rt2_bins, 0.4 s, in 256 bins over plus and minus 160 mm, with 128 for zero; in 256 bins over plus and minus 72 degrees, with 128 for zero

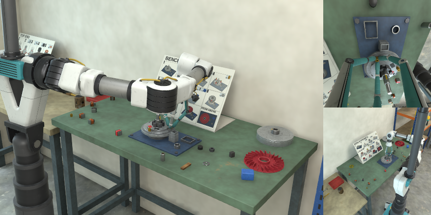R 432 -437 66, -6 22 -97, -77 61 19, 10, tips 0 -11 200, 10 5 200, -9 7 200. Base. Camera -922 -1222 791, 79 49 -38, 53 -85 1

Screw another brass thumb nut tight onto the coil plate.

0 127 128 128 115 143 42 255 128 141 123 117 123 122 141 118 122 128 128 128
